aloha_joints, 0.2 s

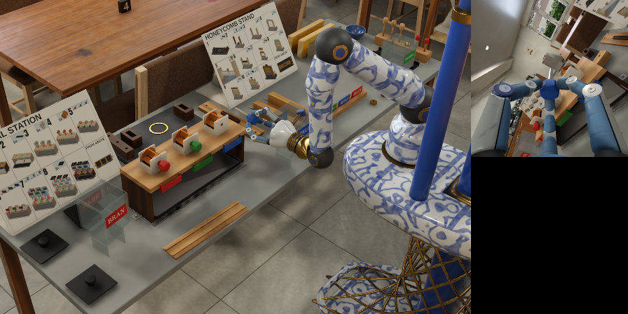R joints -51 48 9 137 -123 98 0, 455 248 266, 100 0 1, 1 1 -100, 26, tips 0 -21 145, 18 11 146, -19 11 145. Torso joints 586. Base. Camera -552 1428 1342, 53 -58 -62, -73 -68 1
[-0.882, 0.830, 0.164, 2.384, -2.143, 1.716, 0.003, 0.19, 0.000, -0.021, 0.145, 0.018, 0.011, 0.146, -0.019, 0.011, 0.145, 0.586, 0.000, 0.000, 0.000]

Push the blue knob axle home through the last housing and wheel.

[-0.922, 0.967, 0.137, 2.334, -2.123, 1.756, 0.085, 0.08, 0.000, -0.001, 0.135, -0.010, -0.004, 0.128, 0.009, -0.004, 0.128, 0.586, 0.000, 0.000, 0.000]
